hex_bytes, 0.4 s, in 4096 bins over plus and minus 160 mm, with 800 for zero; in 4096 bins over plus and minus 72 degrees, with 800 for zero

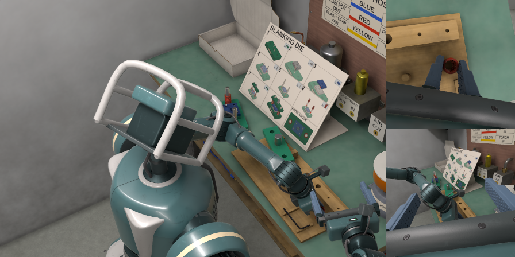R 267 940 764, -8 7 99, 99 -11 8, 110. L 278 1218 928, 51 86 4, 7 0 -100, 25. Base. Camera 1275, -6 67 74, 100 9 0

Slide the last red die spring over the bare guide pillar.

8008008008008008000008E372E5BC8387EE794FDB800800800
